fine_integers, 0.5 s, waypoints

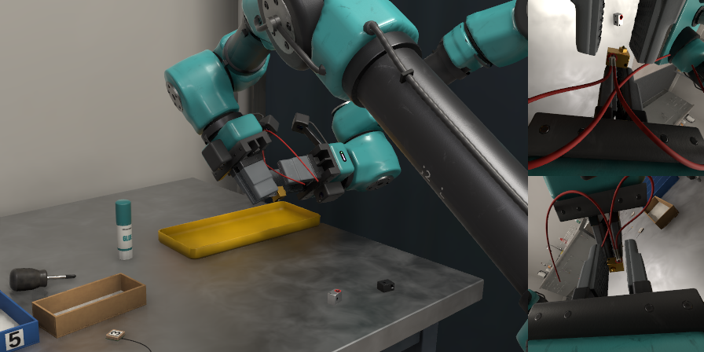R 661 62 153, -2 100 3, 77 3 -64, 22. L 640 116 145, -62 -21 -76, -77 -3 64, 5. Camera -155 692 437, 78 -57 -27, -59 -81 2
66052,6160,15295,-14238,-6883,-6798,2215,64005,11601,14490,18496,-16574,-4473,453

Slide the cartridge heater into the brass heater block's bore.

66189,888,15095,-14171,-6849,-6819,2215,63980,11517,14554,18542,-16633,-4408,46
